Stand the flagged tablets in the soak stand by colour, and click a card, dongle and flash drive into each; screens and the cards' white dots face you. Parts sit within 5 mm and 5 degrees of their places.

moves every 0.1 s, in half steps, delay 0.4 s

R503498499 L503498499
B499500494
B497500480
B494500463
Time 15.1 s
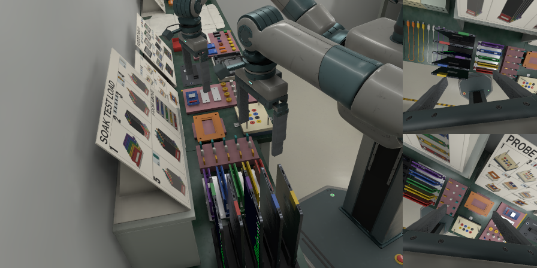C541 R479652493500600500455500589128e527567561 L520633395500600500455500589128e576580333

B491500448
B490501440
B490501440
B491500448
B493500462
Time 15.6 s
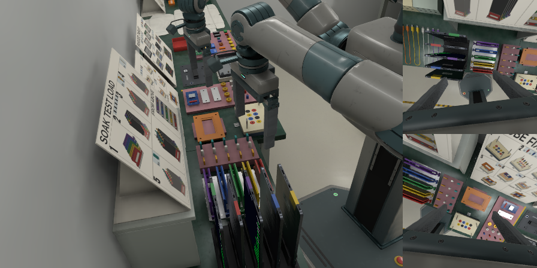C541 R483653505500600500462500592128e535567568 L517634405500600500462500592128e570580338

B497500480
hold
hold
hold
hold
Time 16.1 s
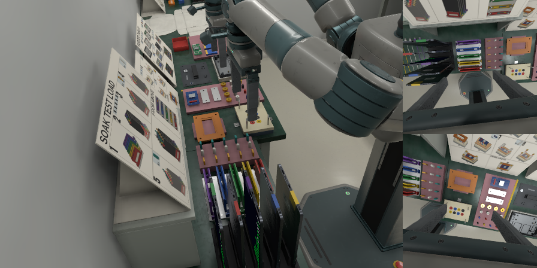C541 R499653535500600499479501598128e562567587 L514633430500600500479500598128e553580354

hold
hold
hold
hold
hold
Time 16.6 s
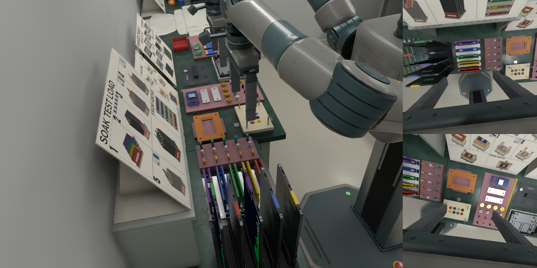C541 R499652535500600500480500598128e564567588 L513633430500600500479500598128e552580355

R503496502
R505496508499502502500
R504496512499504502500
R505496518499506502500
R506496520499508502500
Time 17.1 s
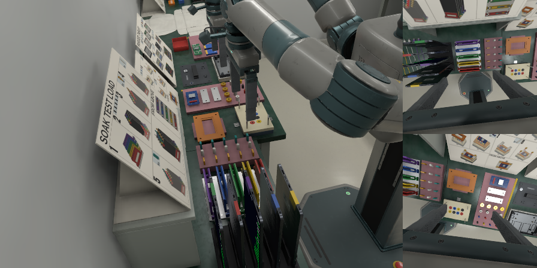C541 R499653535500600500479500598128e564567588 L513633429500600500479500598128e552580355

R507494526498510503500
R509496531496512502500e522508521
R510496537496514502500e527512524
R512498541495514504500e531514526
R513500544495516504500
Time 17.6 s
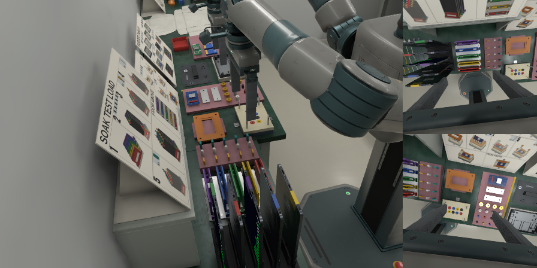C541 R499652538499600499483501599128e566568590 L513633430500600500479500598128e552580355

R516502546493516503500
R515504547493518503500
R518508547492518502500e538534538
R518512547492520502500e539536539
R522516544490520501500e539542539
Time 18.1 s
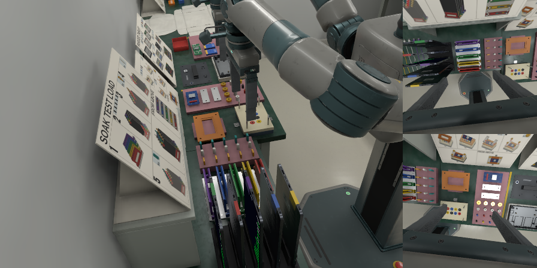C541 R501652546497600496492504600128e572571596 L513633430500600500479500598128e552580355

R521520542489520502500e538550541
R521524537487518501500
R520530532486518500500
R520534524486518500500
R519538519485516498500e526570538
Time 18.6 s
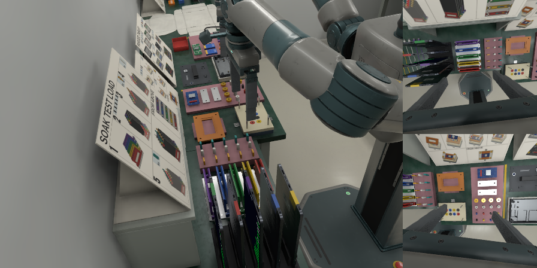C541 R504654554494599490504510599128e581579604 L513633430500600500479500598128e552580355

R517542511485516498500e518578535
R515546502483514497500e510584532
R513548491483512497500e505588529
R510550480483510497500e497592524
R508550469483508497500e488594519
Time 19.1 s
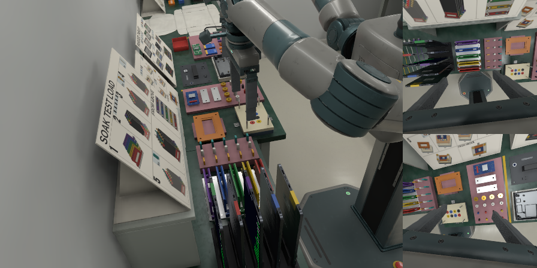C541 R507660561492598481517520597128e589592613 L513633430500600500479500598128e552580355

R504552460482506495500e480596513
R500550451483502494500e470596510
R498548440483500494500e459600505
R495546429485498493500e450596497
R494542420487496494500
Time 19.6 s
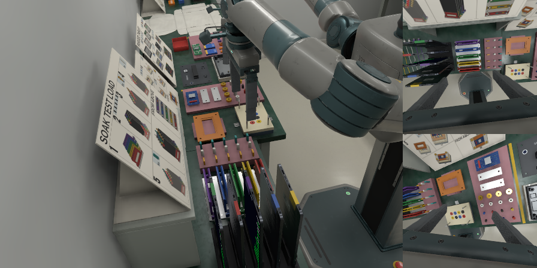C541 R509671559492595469526532591128e590609619 L513633430500600500479500598128e552580355

R493538413487492494500e434586484
R492532408490490494500e428576479 Le498500503
R493526403492490495500e423564473
R491520398493488496500e417554467
R490516392497486498500e408548458
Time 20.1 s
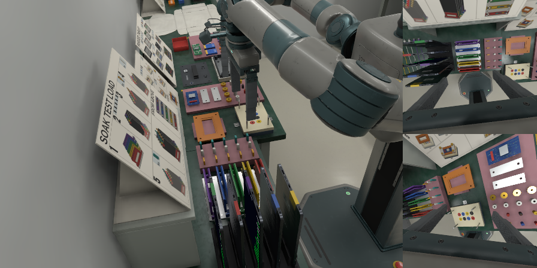C541 R508681546496591458527541587128e583627619 L513633430500600500479500598128e552580355

R493510394499484497500e409534457
R496504398501482498500e408526451
R496500401504482500500e409510450
R498496406506482502500e411504446
R498492409508484503500e411494442
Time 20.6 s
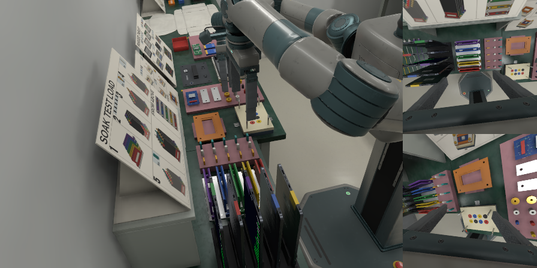C541 R506687527503589454521545587128e569639614 L513633430500600500479500598128e552580355

R500490415510484504500e416484442
R501488420511484505500e418474439
R501486427515484507500e422462439
R501484434516484508500e429458441
R501484442516486508500e435452442
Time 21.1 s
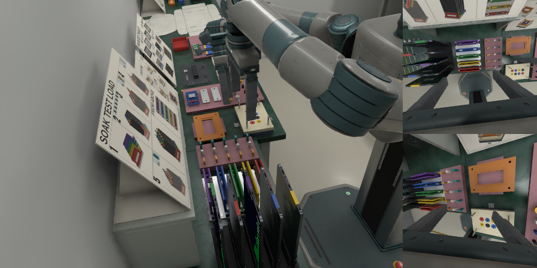C541 R505687508509590458511541590128e551642604 L513633430500600500479500598128e552580355

R503482447518488509500e442452442
R501482453517488511500e446448443 Le497504501
R500482460519490512500e451446443
R500482467519490512500e457444444
R499482471519492512500e464442452
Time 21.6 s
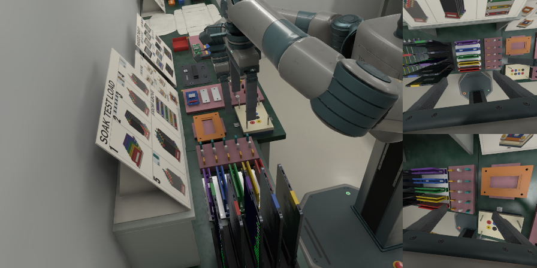C541 R504685495509594468499532595128e536635593 L513633429500600500479500598128e552580355

R498482477517492511500e471440453
R496482481517494511500e474444455
R496482483517494511500e477446457
R496484488517496511500e479454458
R496484491514496511500e485456464
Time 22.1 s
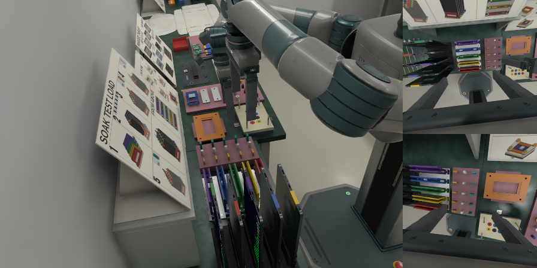C541 R504681487503598481491520598128e527624582 L513633429500600500479500598128e552580355

R495484492512498510500e489458469
R497486493511498509500e490462470
R498488496510498506500e491470473
R498490496508498505500e494474480
R498490499507498504500e496476481
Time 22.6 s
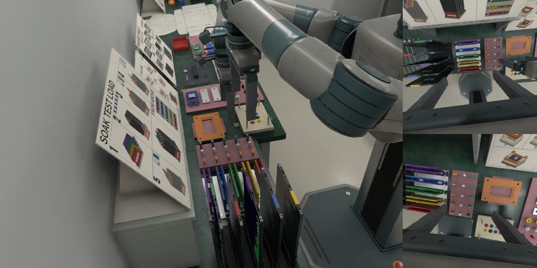C541 R503679485497600492487508599128e522613574 L513633429500600500479500598128e552580355

R499492497504500505500
hold
R501496498
R503498499502500501500
hold
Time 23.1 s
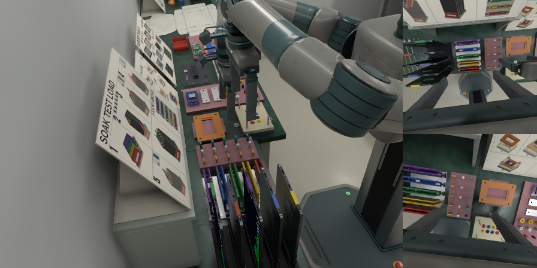C541 R502677484493600498485501599128e521607570 L513633429500600500479500598128e552580355

R503498499
hold
hold
hold
hold
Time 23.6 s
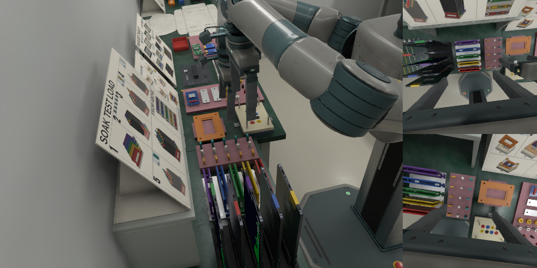C541 R501676484491600499485500599128e521605569 L513633430500600500479500598128e552580355

R504496498
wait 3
R493510489500500500460 L502504485500488500460
R480526476500500500460 L502510466500474500460
R462556452500500500460 L503524431500448500460
R443580433500500500460 L504536396500422500460
R429600417500500500460 L503548365500398500460e559518400
R423608411499500502484 L503556346500382500460e570520393
R422610410 L504558337500374500500e577522393
